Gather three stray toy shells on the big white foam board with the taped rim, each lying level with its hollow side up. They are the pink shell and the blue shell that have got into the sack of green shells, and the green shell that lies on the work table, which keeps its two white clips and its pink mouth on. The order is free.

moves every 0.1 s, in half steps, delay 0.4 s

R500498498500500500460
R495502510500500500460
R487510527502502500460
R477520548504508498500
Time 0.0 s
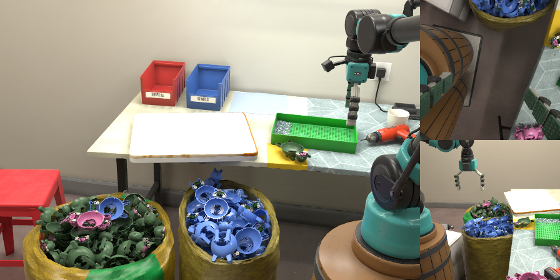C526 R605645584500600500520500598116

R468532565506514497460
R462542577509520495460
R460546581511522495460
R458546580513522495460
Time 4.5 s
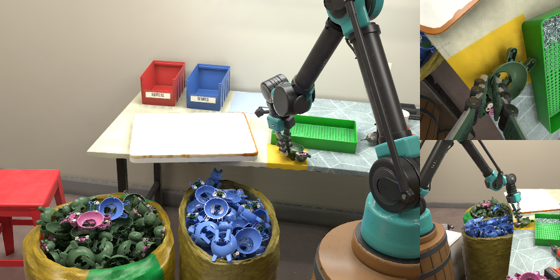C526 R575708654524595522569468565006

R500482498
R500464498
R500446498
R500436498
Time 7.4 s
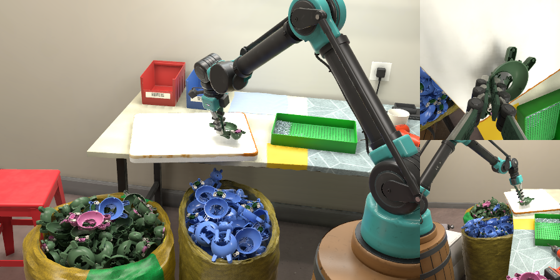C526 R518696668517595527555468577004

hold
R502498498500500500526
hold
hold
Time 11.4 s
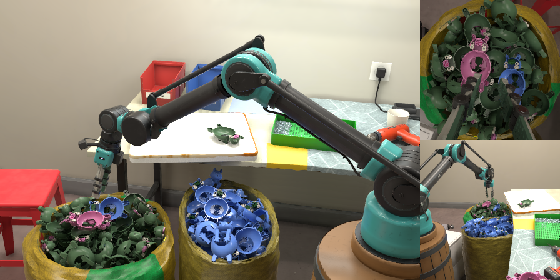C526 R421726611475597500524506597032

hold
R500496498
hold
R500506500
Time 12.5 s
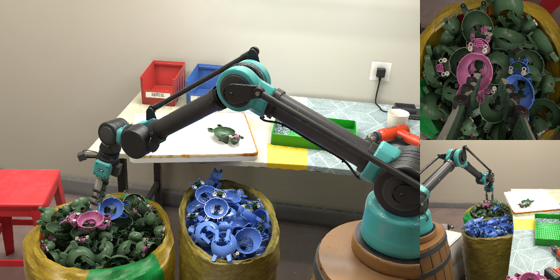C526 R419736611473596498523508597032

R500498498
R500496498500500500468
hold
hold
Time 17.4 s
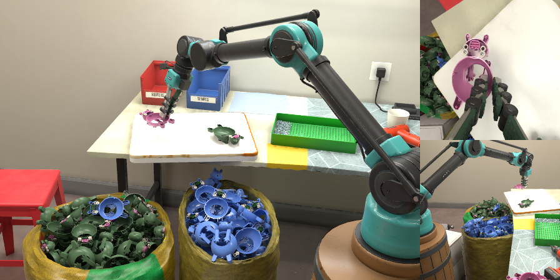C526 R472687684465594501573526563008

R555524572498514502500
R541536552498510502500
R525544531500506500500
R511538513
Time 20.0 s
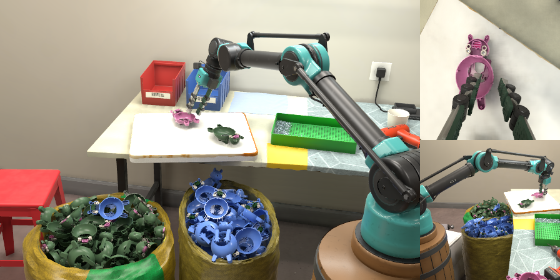C526 R496695712463593503583531546032

R442486412513478489500
R440494410513478489500
R440498412513478489500
R438500412513478487500
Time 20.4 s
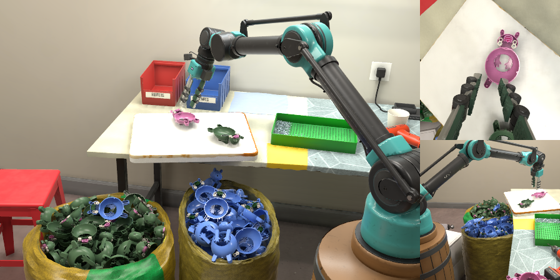C526 R489684698468595506579523557032

R438500414511480487500
R438502414511480489500
R440506414513478489500
R438512414513478489500
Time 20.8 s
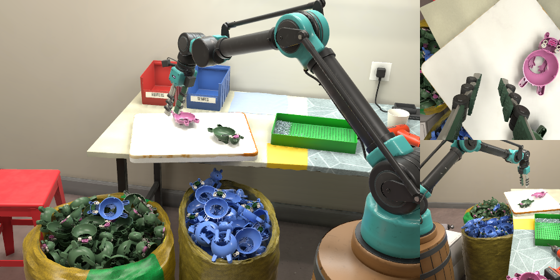C526 R475683679475596511569510571032

R438514416513478489500
R440520418513478489500
R439526420513478489500
R441536422513480489500
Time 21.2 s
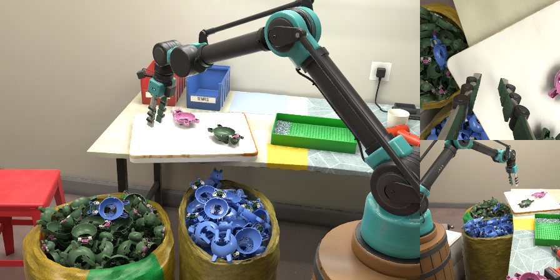C526 R461685659481597517557496582032

R443546426511480489500
R446558435511478489500
R451568443513478489500
R458578456513478489500
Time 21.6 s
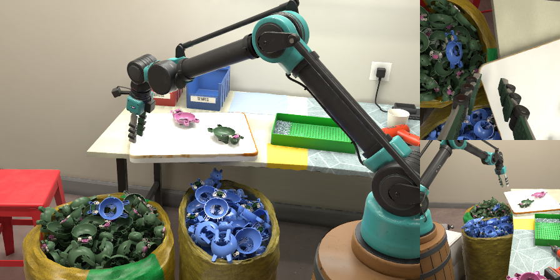C526 R447691642486596525542483589032

R465586468513480489500
R476590482511482491500
R483586490509486493500
R492568499505492494500
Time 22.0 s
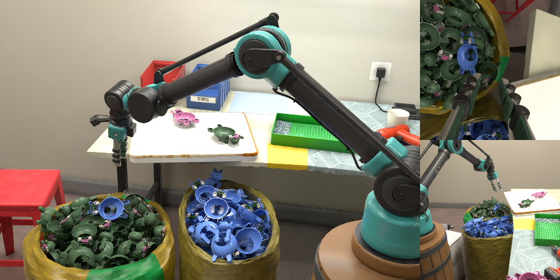C526 R436706628490594532525471592032

R498548502
R500522502500498500500
hold
hold
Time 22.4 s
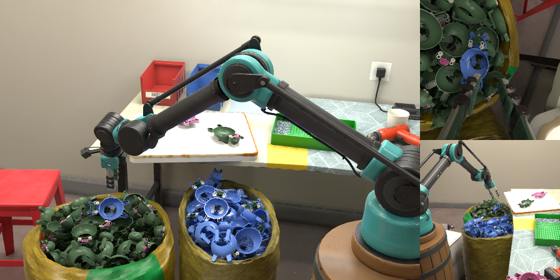C526 R430727625491592538511463592032

hold
R502496498
R500504502
R497518510500500502500
R494532516498502502500
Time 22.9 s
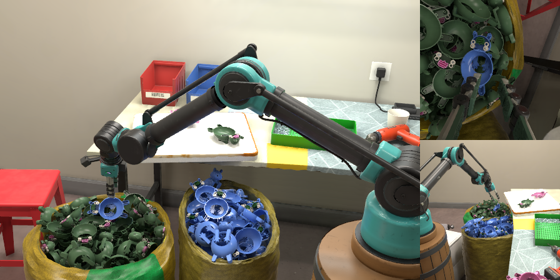C526 R430731625492592538510462592032

R496542520498502502500
R496540518
R497528512
R497514506
hold
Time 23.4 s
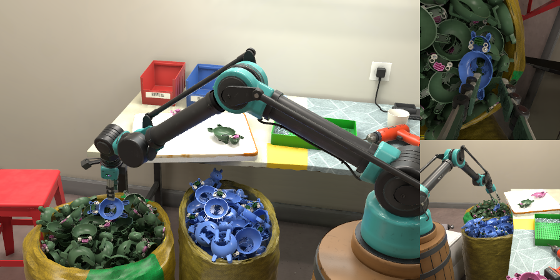C526 R429736628491592538510463592032

hold
R502496498500500500467
hold
hold
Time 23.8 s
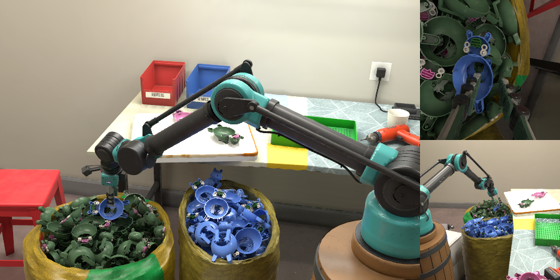C526 R428744631491592537511464593032

hold
hold
hold
hold
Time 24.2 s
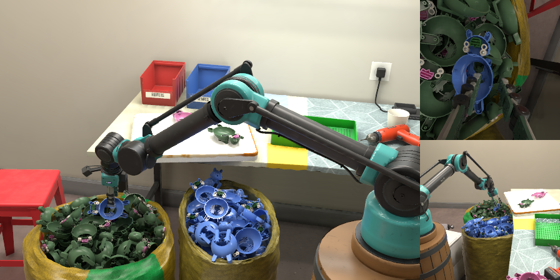C526 R428744631491592537511464593030

hold
hold
hold
R500480496
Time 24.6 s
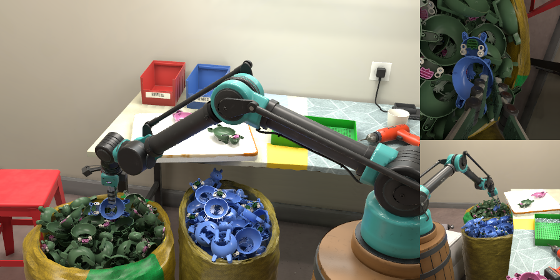C526 R428744631491592537511464593009

R499464492
R499446486
R500436484
R499442486
R501454490
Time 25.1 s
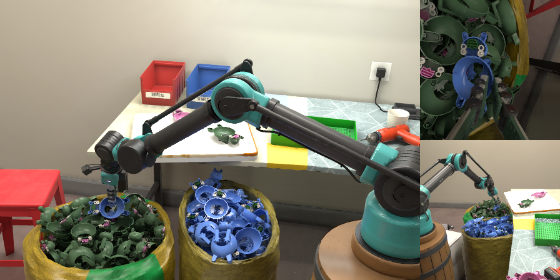C526 R428741630491592537511464593008

R501472494
hold
hold
hold
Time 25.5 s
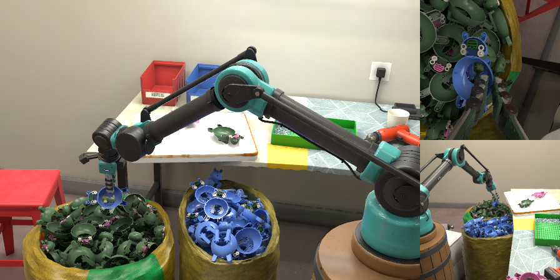C526 R428730628491592537511464593008

R502476498500500502500
R502454496498502502500
R504430496492508503500
R508414499485514505500
R516404506481516508500
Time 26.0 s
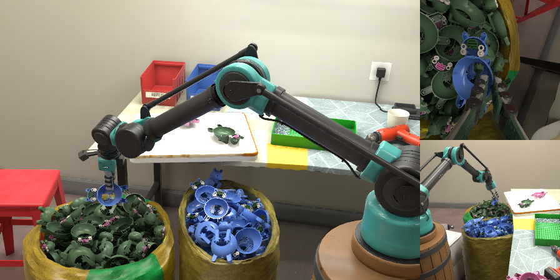C526 R428728627491592537511464593008

R521402512479518508500
R532408525479518508500
R541416536479518510500
R552432549479520510500
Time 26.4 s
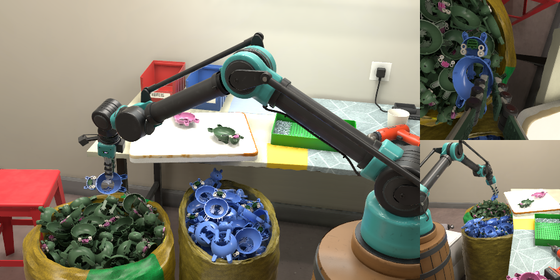C526 R429714627491594532517470594008

R561450560479520508500
R566468567479518508500
R568482569479518508500
R568492571479518508500
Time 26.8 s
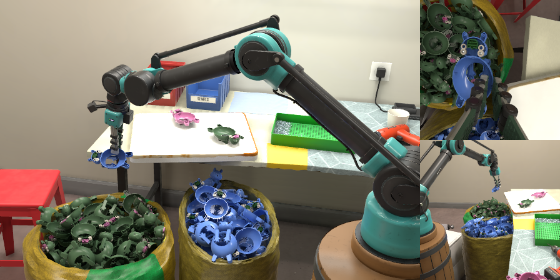C526 R435695633488598518532487594008

R567500573479520508500
R567506573479520508500
R566508571479518508500
R564514566479518506500
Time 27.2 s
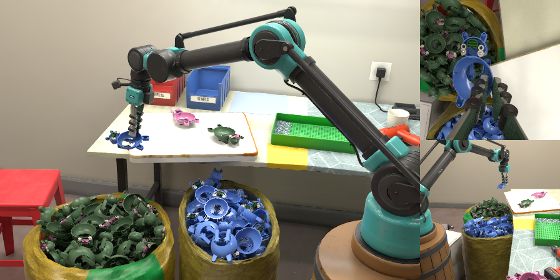C526 R449687647484599503546504589008

R558522562481516506500
R544532546487512505500
R529538529494506503500
R515534513498502500500
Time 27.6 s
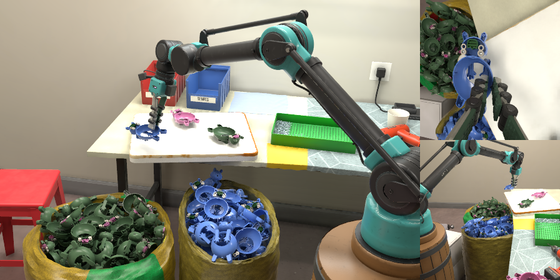C526 R466690666476596489559524578008

R508526505
R502512498
hold
R500498498
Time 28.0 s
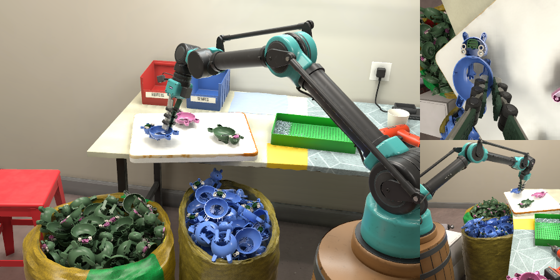C526 R473697674472594482563532571008

hold
R500498498500500500524
hold
R500498498502500498500
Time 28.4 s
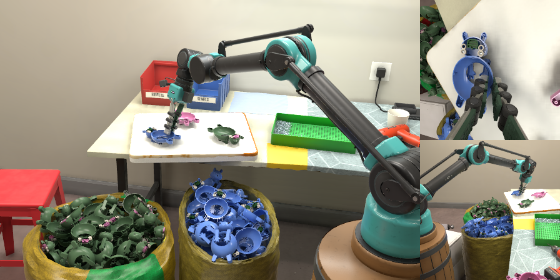C526 R474700675472594482563532570008

hold
hold
hold
hold
hold
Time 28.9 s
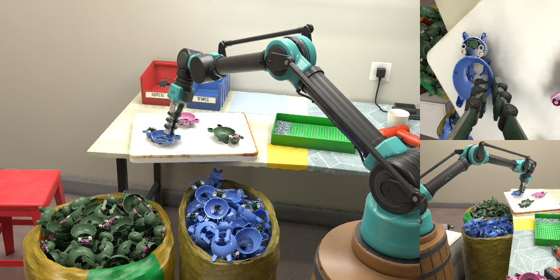C526 R474700675472594482563532570010

R502494500
R506480503
R512462505
R516440506
R514422505500500500540
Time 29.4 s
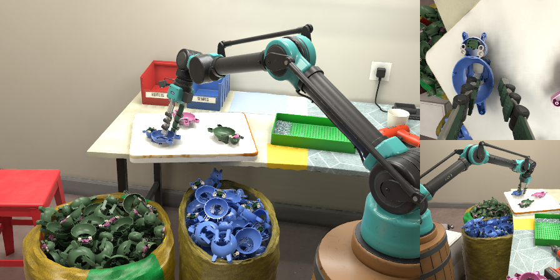C526 R474701675473594482564532570032

R510412503500500500540
R506414501500500500540
R502428498500500502540
R500446498500500502540
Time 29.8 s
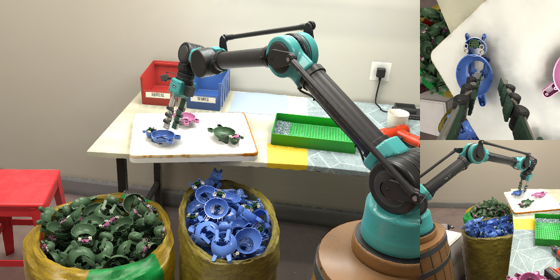C526 R476693677473595482564532570032

R500468498500500500540
R502488498500500500540
R502496498500500500540
R502496498502500500533
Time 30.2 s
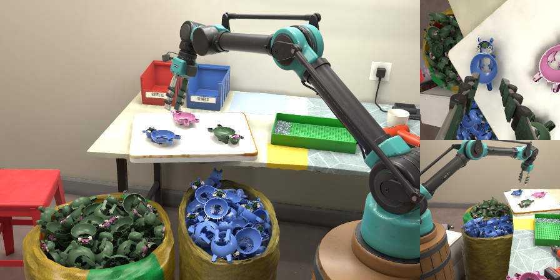C526 R477675677472594482564532570049

R500496496
hold
hold
hold
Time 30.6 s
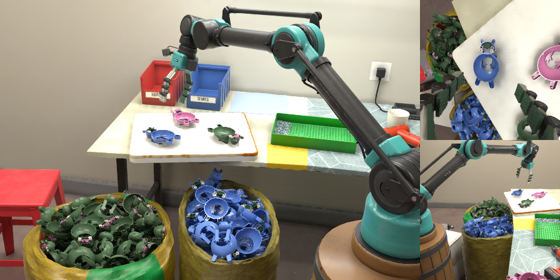C526 R478672677473594482564532570104

hold
hold
hold
hold
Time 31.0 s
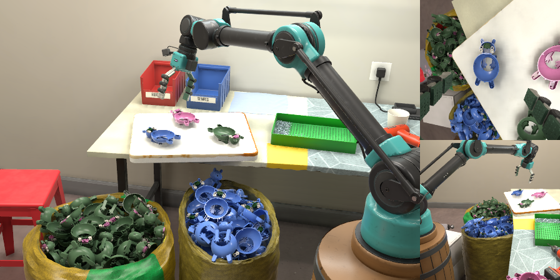C526 R477673677473595482564531570116

hold
hold
hold
hold
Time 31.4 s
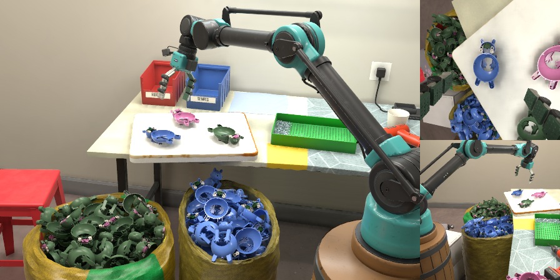C526 R477673677473595482564532570116

hold
hold
hold
hold
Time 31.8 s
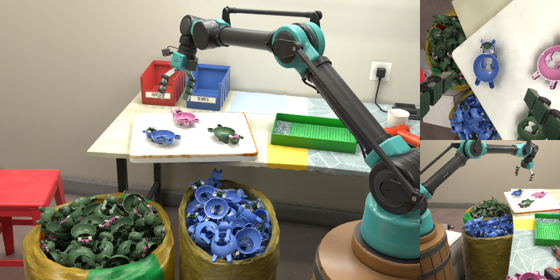C526 R477673677473595482564532570116

done
